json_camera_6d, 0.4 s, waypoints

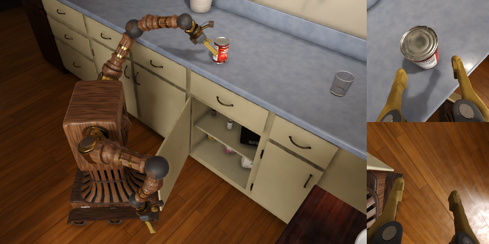R -150 499 1487, 30 67 67, -1 71 -70, 100. L 142 -380 1481, 65 39 66, 27 69 -68, 100. Camera 1787, 1 -70 -71
{"right": {"position": [-0.150, 0.499, 1.487], "rotation": [0.953, -0.204, -0.224, -0.014, 0.709, -0.705], "gripper": 0.100}, "left": {"position": [0.142, -0.380, 1.481], "rotation": [0.715, -0.611, -0.338, 0.268, 0.687, -0.675], "gripper": 0.100}}

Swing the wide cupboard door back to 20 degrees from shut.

{"right": {"position": [-0.150, 0.499, 1.487], "rotation": [0.953, -0.204, -0.224, -0.014, 0.710, -0.704], "gripper": 0.100}, "left": {"position": [0.051, -0.325, 1.437], "rotation": [0.795, -0.533, -0.290, 0.220, 0.699, -0.681], "gripper": 0.047}}
